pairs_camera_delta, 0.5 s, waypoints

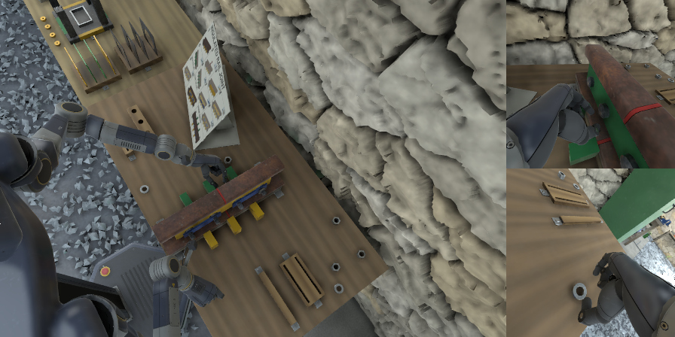R -156 415 1178, -5 43 90, 90 42 -15, 28, tips 16 17 107, 16 77 108, 6 44 74, -10 40 66, -21 39 60. L -123 49 1276, 35 83 44, -83 49 -27, 9, tips 15 -30 124, 15 -65 126, 6 -43 74, -10 -40 66, -21 -39 60. Base. Camera 1286, 7 -40 -91

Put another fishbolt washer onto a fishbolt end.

R: position x=-4 y=+14 z=+34 grip=-1 thumb thumb_x=+0 thumb_y=+0 thumb_z=+0 index index_x=+0 index_y=+0 index_z=+0 middle middle_x=+0 middle_y=+0 middle_z=+0 ring ring_x=+0 ring_y=+0 ring_z=+0 little little_x=+1 little_y=+0 little_z=-1 | L: grip=-1 thumb thumb_x=+0 thumb_y=+0 thumb_z=+1 index index_x=+0 index_y=+0 index_z=+0 middle middle_x=+0 middle_y=+0 middle_z=+0 ring ring_x=+0 ring_y=+0 ring_z=+0 little little_x=+0 little_y=+1 little_z=-1 | base forward=+0 left=+0 turn_left=+0.0
